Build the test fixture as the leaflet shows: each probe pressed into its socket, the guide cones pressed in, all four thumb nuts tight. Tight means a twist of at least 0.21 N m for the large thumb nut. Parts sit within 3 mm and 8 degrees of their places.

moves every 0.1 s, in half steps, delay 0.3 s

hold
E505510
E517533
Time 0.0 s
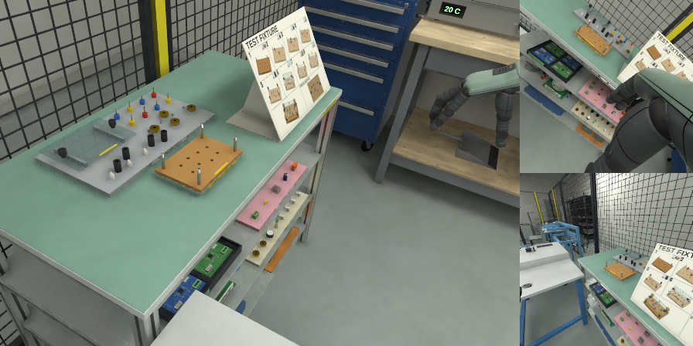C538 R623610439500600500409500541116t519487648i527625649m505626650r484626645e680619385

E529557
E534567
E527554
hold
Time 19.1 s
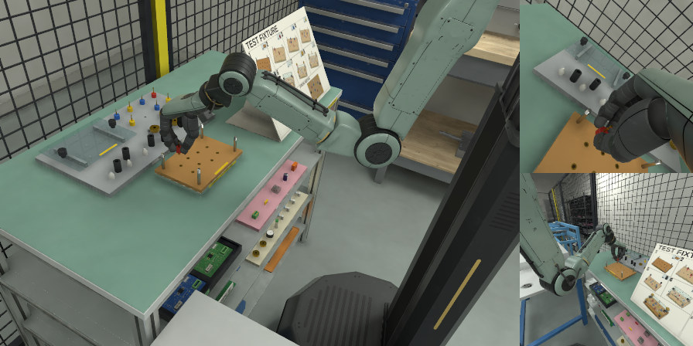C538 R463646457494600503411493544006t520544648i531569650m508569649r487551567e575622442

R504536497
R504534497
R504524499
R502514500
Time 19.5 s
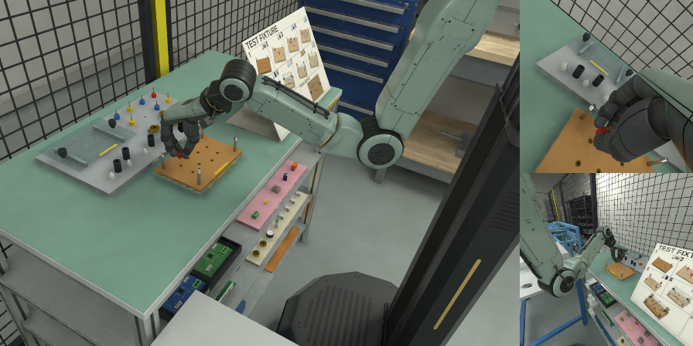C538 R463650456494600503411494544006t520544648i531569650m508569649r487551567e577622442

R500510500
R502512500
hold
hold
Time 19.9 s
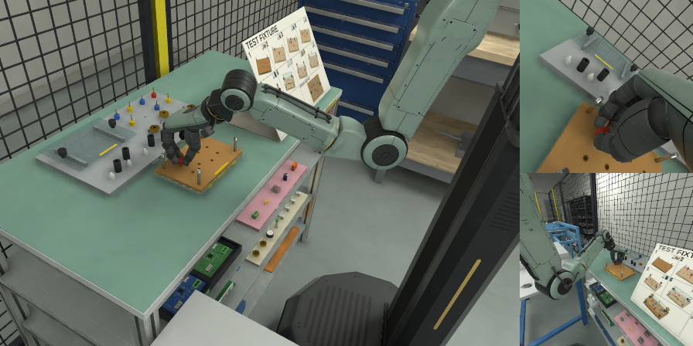C538 R464655456494600503411493544006t520544648i531569650m508569649r487551567e579623441

hold
R500500500
R500488500
R498472500
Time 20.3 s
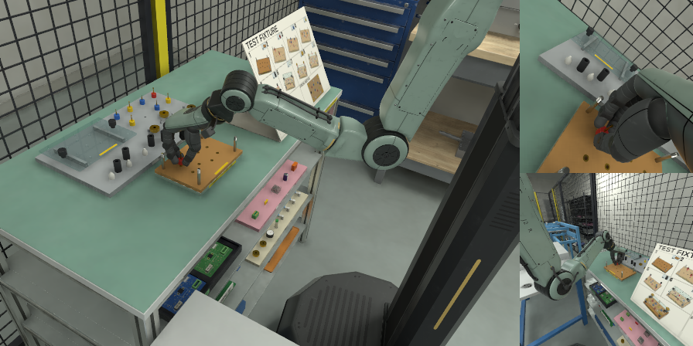C538 R464655456493600503411493544006t520544648i531569650m508569649r487551567e579623441

R500464500
R500478500
R500496500
hold
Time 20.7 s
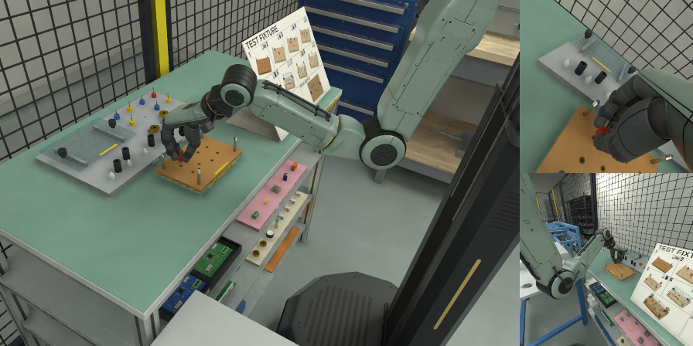C538 R464651456494600503411493544006t520544648i531569650m508569649r487551567e578623441

hold
hold
R500516500502500498500
R498530500501500496500
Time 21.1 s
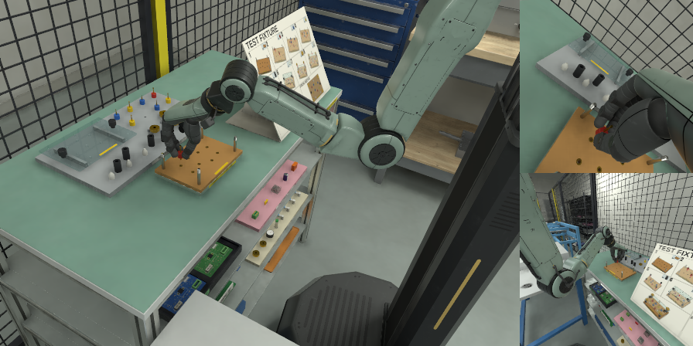C538 R464649456494600503411493544006t520544648i531569650m508569649r487551567e577623441

R498526500
R500518500
R502514500
R502512500
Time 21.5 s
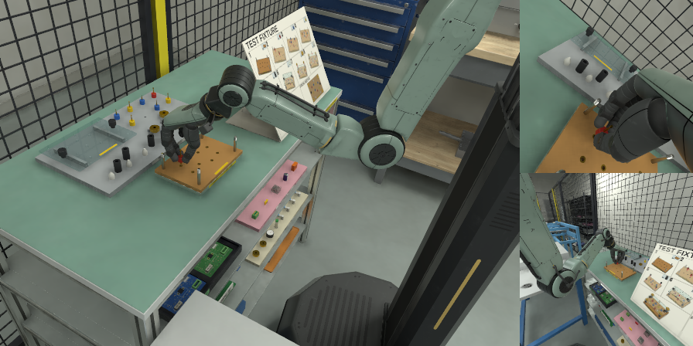C538 R464653456496600504410495544006t520544648i531569650m508569649r487551567e577623441

R502510500
hold
hold
R504514499t502519493i498490496m499490496
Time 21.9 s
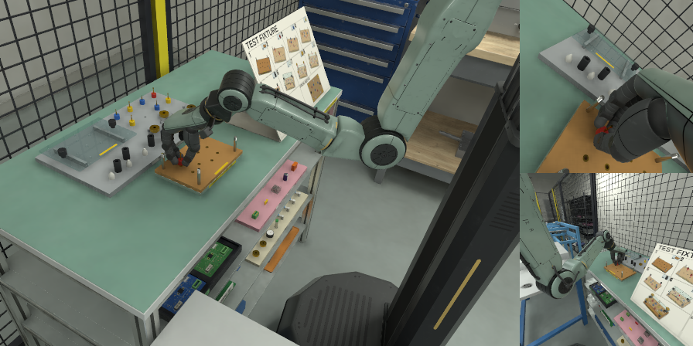C538 R464655456495600504410494544006t520544648i531569650m508569649r487551567e578623441

R504520499t502520493i498489496
R504522499
R504524499t502520493
hold
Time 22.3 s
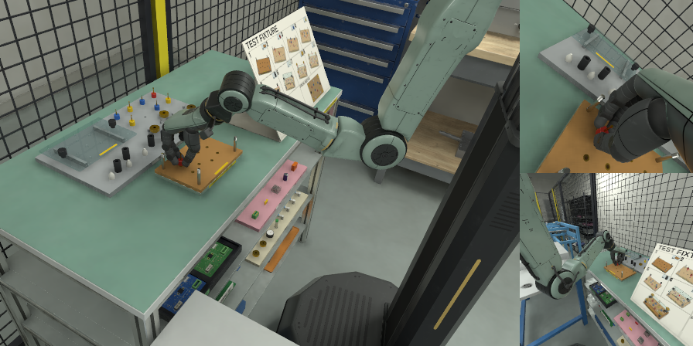C538 R464656456495600504410494544005t520545648i531568649m508568649r487551567e578623441

Rt502521492i497490496
hold
hold
R502510500
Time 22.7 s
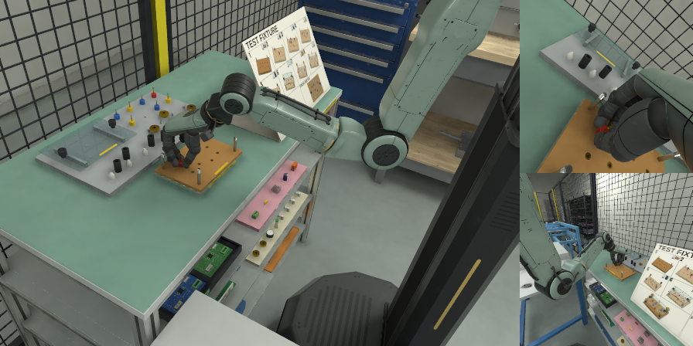C538 R464657456495600504410494544004t520546648i532568650m508569649r487551567e579623441

R502504500t501515494i498492497m500492496
R500502500t500505499i499497499m500497499
Rt500499500i500500499m500501500
Ri500501500
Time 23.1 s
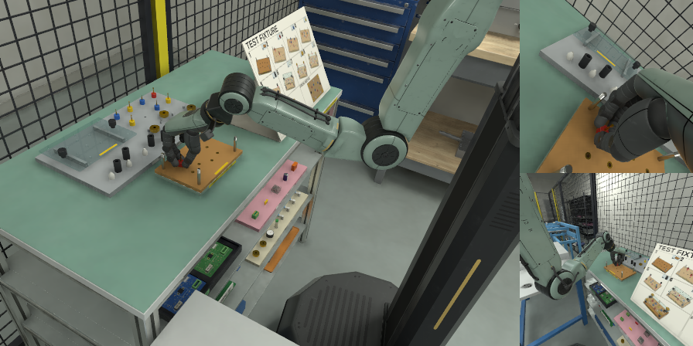C538 R464657456495600504410494544004t520546648i531569650m508569649r487551567e579623441

Rt500499500m500501500
Rt500499500i500501500m500501500
Rt500497500i500502500m500503500
Rt500491500i500507500m500508500r500499504
Rt499488501i499508500m500510500r500499506
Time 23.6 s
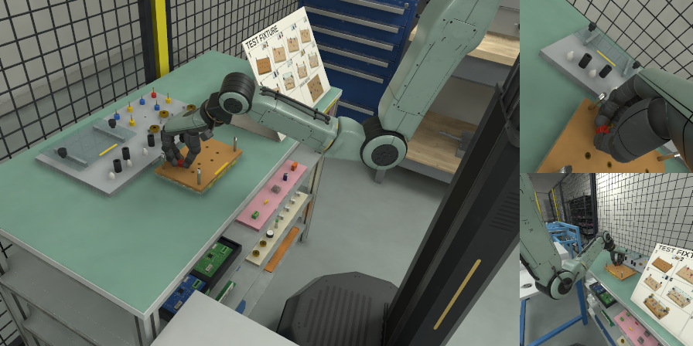C538 R464657456496600504410495544008t520544648i532571650m508570650r487551567e579623441

Rt499487501m500506500r500499506
Rt499489501i499501500m500501500r500499507
Rt499491501r500499506
Rt499493501r500499505
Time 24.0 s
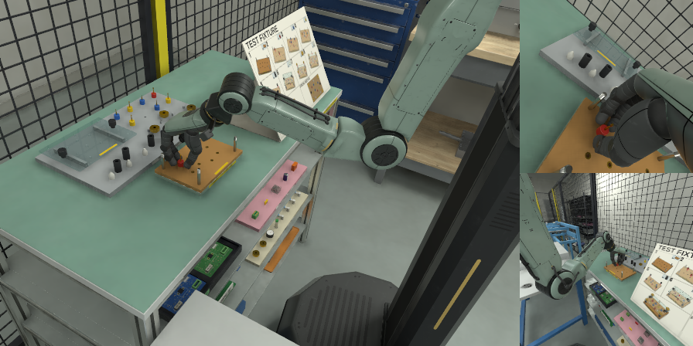C538 R464657456496600504410495544020t520539647i531577650m508578649r487550571e579623441

hold
R502504500t499495501
Rt499496501
Rt500497502
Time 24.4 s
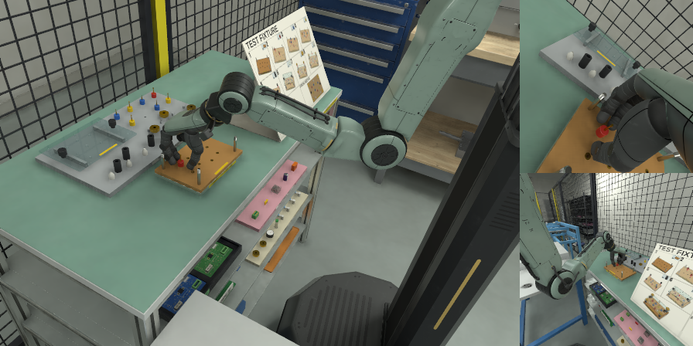C538 R464657456496600504410495544029t519531648i530579650m508579649r487549579e579623441

R502502500t500498502
R500486502
R497466509500502500500t500498501
R487448529500506500500t500503499
R479446551500510500500t500504499
R470460572500514500500
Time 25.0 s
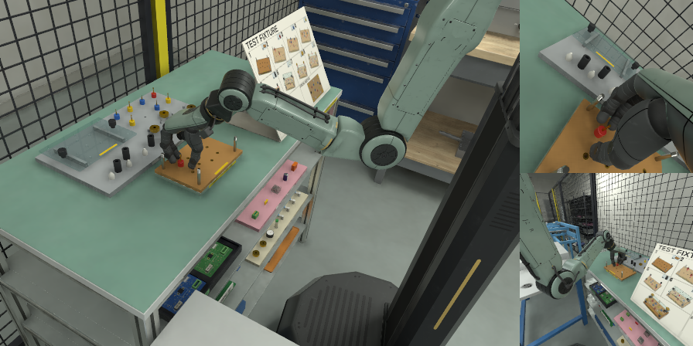C538 R464654457496600504411495544031t519529650i530578650m508579649r487549580e578623441

R465478588500516500500
R464492592500518500500
R464498592502518500500
R464500592502518502500
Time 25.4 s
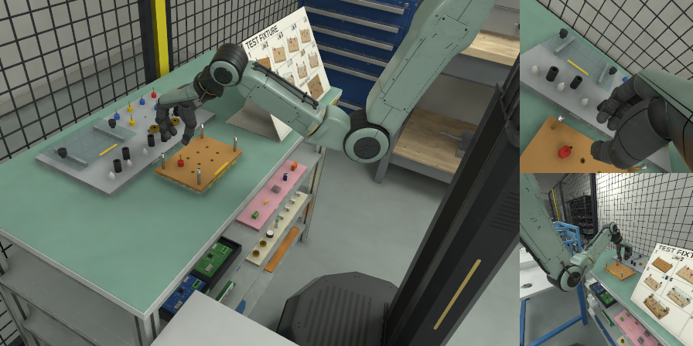C538 R459645470496600503415495552027t519533649i530578650m508579649r487549580e570621444

R462500594502518502500
R462500594502518502500
R462502592500518502500
R462502592500518502500
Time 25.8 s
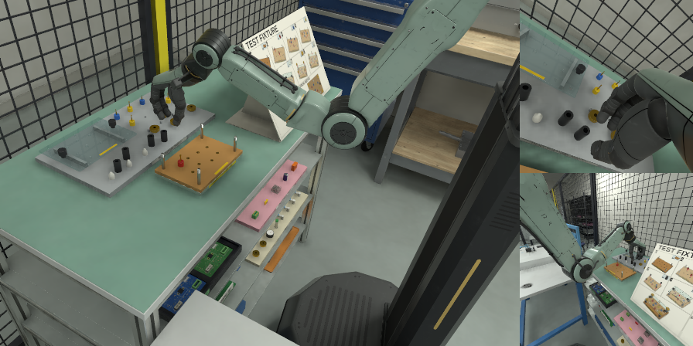C538 R451644490497600504423495563027t519533649i530578650m508579649r487549580e559617450

R464500592502518502500
R464500592502518502500
R462500592502518502500
R461500590502518502500
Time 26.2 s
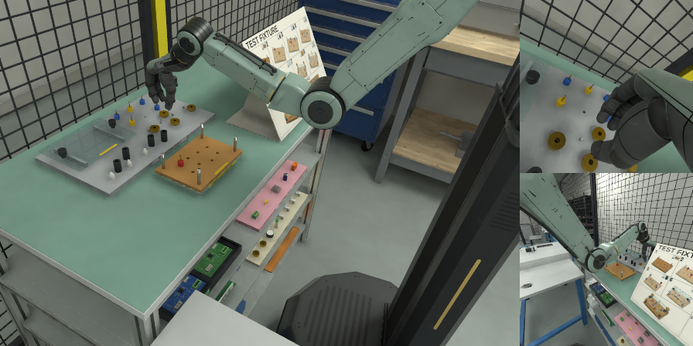C538 R442644511497600504432496573027t519533649i530578650m508579649r487549580e547610459

R463502586502518502500
R469504577502516502500
R473506566502512502500
R478510549503510504500
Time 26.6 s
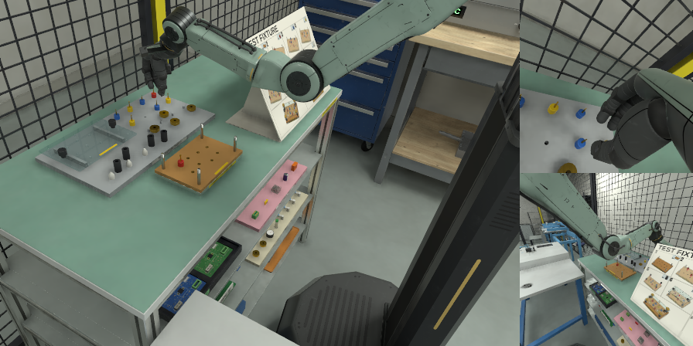C538 R434645532498600504443496582027t519533649i530578650m508579649r487549580e535599469

R487514529
R494514511500502502500
hold
hold
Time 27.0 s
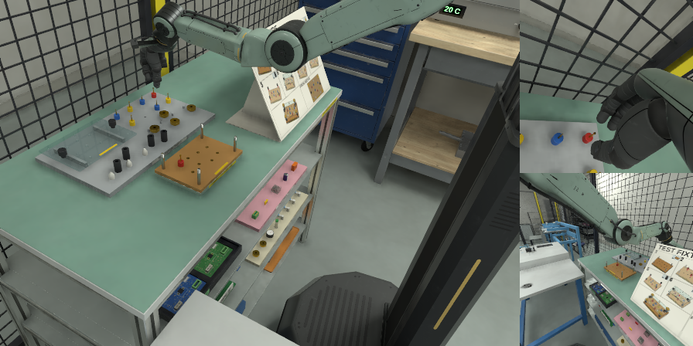C538 R429647545498600505451495587027t519533649i530578650m508579649r487549580e525586478

R498516498502500502500
R496532499
R498538498
R498536500
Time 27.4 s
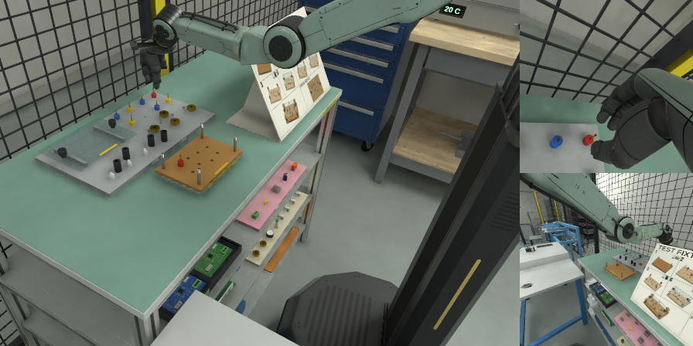C538 R428648546497600505451494587027t519533649i530578650m508579649r487549580e524584479

R502532500
R502522500
R500510500
hold
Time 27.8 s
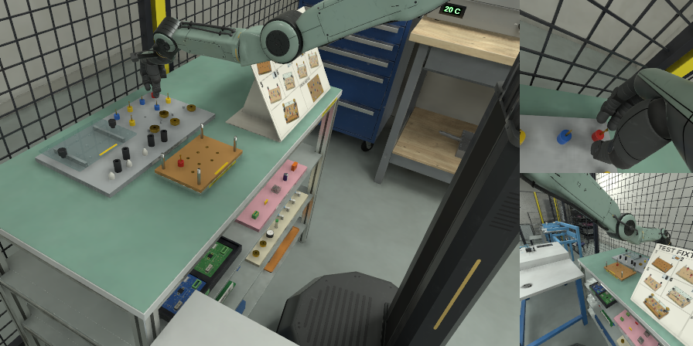C538 R428657546497600505451494587027t519533649i530578650m508579649r487549580e522581479

Rt500501499
Rt500503499i500499500m500499500
Rt500505500i500496500m500496500
hold
Rt500503500i500496500m500496500
Rt500505500i500496500m500496500
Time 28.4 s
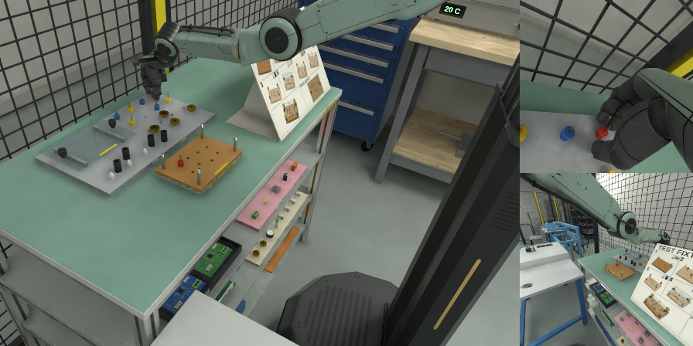C538 R428659546497600505451494587025t519534648i530578650m508578649r487549580e521580480

Ri500496500m500496500
Rt500504500i500496500m500496500
Rt500505500i500496500m500496500
Rt500505500i500496500m500496500
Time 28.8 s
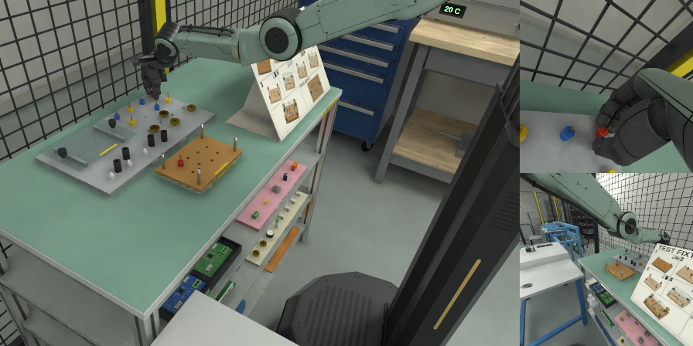C538 R428658546497600505451494587014t519539649i530572650m508573649r487549580e521580480

Rt500501500i500499500m501500500
Rt501506498i499498499m500498499r500500499
Rt501512496i499495498m500495498r500500496
Rt502515494i499493497m499493496
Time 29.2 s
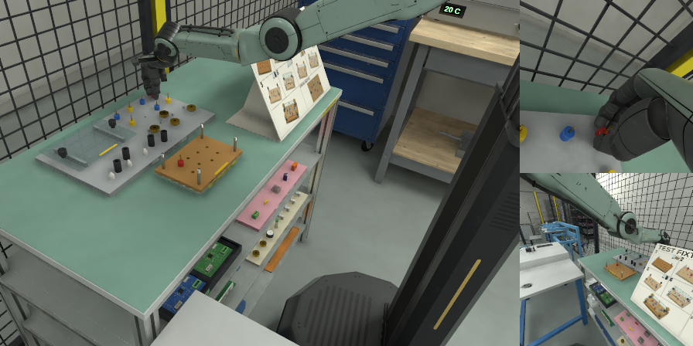C538 R428658546497600505451494587008t519542649i531569650m508569650r487549580e521580480

Rr500500496
Rt501514496i499492498m500492497r500500497
Rt501514496m500494498r500500497
Ri498491497r500501497
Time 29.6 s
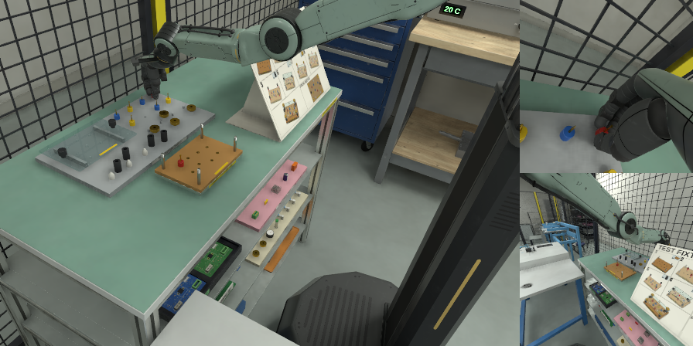C538 R428659546497600505451494587006t520544648i531569650m508569649r487549576e521580480

R500498498
R500488500r500501497
R500472500
R500454500i498492497r500501497
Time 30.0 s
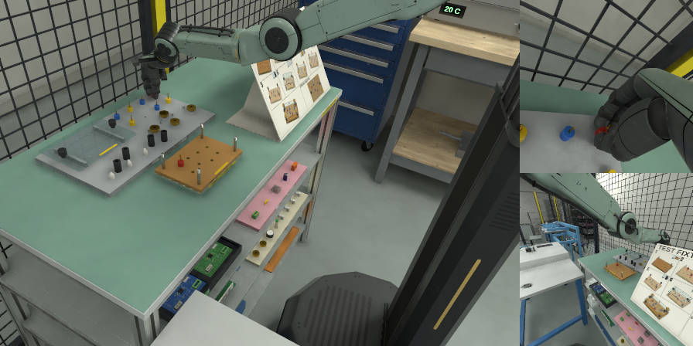C538 R428658546497600506451494587005t519545648i531568650m508568649r487550572e521580480

R503446495
R515456479
R524470463500498500500
R529480456
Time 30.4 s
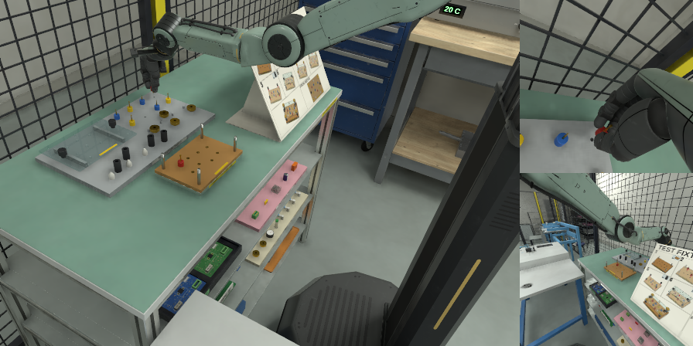C538 R428651546497600506451493587005t519545648i531568650m508568649r487551569e523583479

R535484445
R545492433500500498500
R551498424
R555500419
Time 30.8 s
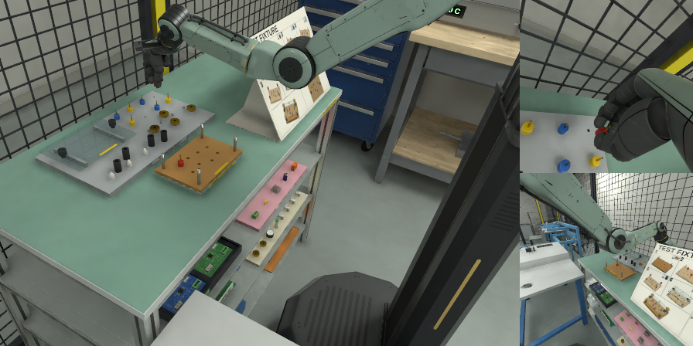C538 R433644538496600506450493586005t519545648i531568650m508568649r487551568e530593473

R554500417500498498500
R554502417
R554502417
R556502415
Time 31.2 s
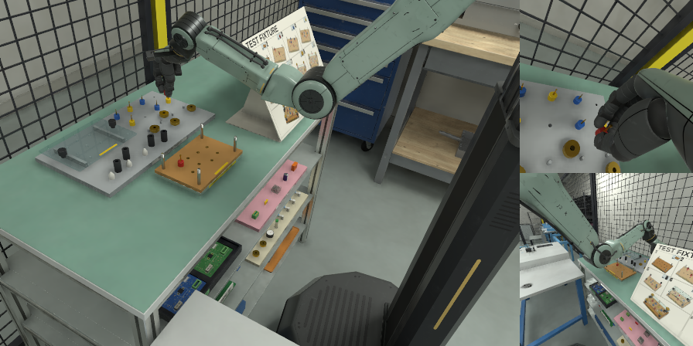C538 R445643521496600507450492586005t519545648i531568650m508568649r487551568e542606463

R556500415
R556500417498498498500
R555502419
R554502417
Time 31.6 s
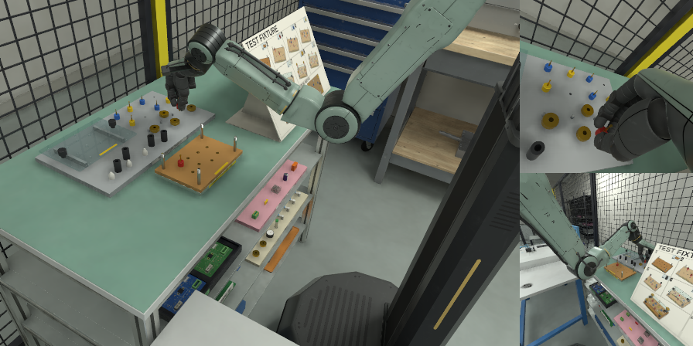C538 R457643502496600507450492586005t519545648i531568650m508568649r487551568e555615453

R554502415
R556502417500498498500
R553504421
R546506431
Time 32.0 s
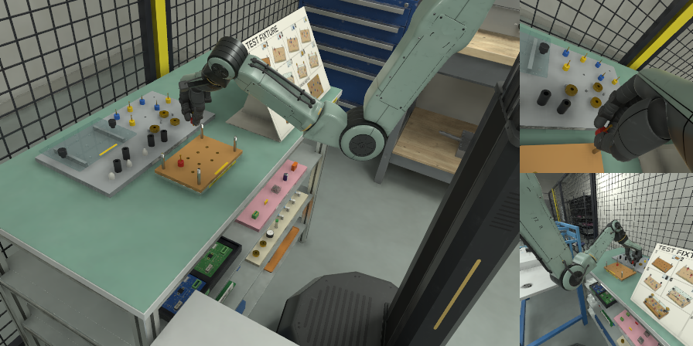C538 R469642484496600506449492585005t519545648i531568650m508568649r487551568e568620445

R534510449
R519518468
R509516484
R503508495
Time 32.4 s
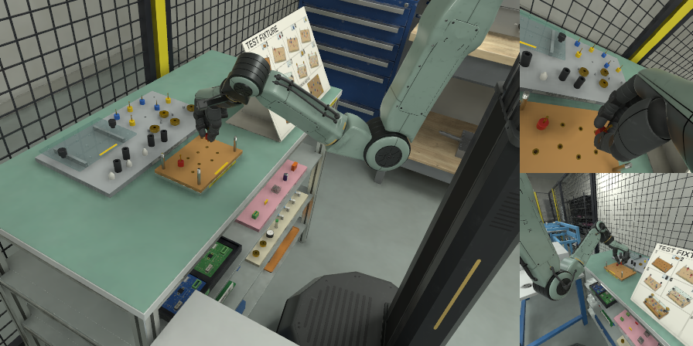C538 R480643467496600507448492585005t519545648i531568650m508568649r487551568e580623441

R500502500
hold
hold
R500518500
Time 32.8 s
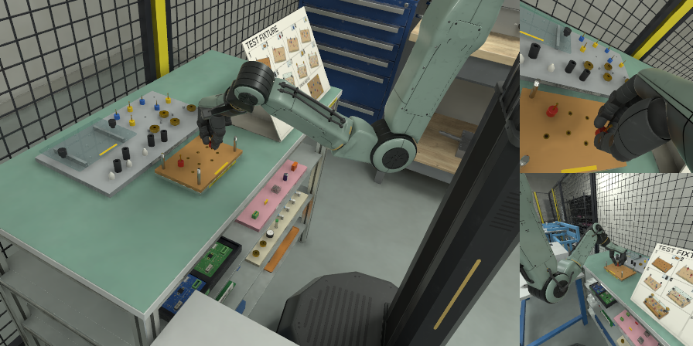C538 R482645464496600506448493585005t519545648i531568650m508568649r487551568e583623440

R502536498500500502500
R502538498
R502532500500500502500
R502524500
R500516500
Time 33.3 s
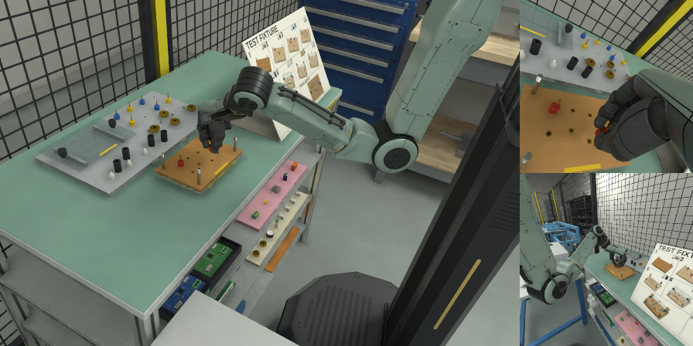C538 R482650464496600506448493585005t519545648i531568650m508568649r487551568e585624440

R500510500
R502512500t503514496i498491497r500501499
hold
hold
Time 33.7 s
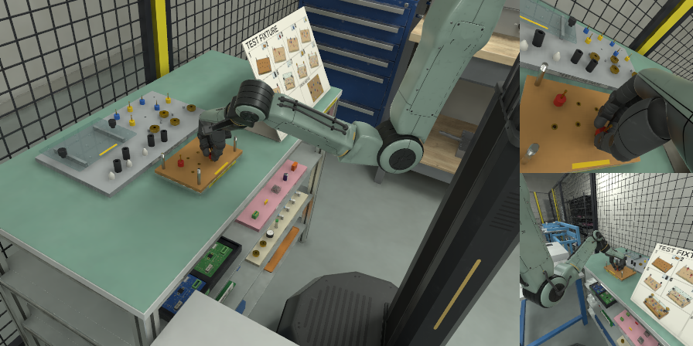C538 R482655464495600507448492585005t519545648i531568650m508568649r487551568e587624440

R500508500
hold
Rt503516494i497489496m500494498
R502512500t503521492i497487495m500491497
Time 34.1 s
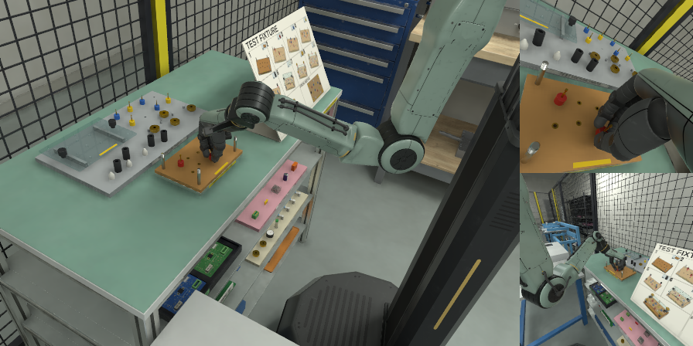C538 R483655464495600507448492585005t520545649i531568650m508568649r487552567e588624440

R502518500t503522491m500491496
R502522500i497486495
R504526497m499490496
hold
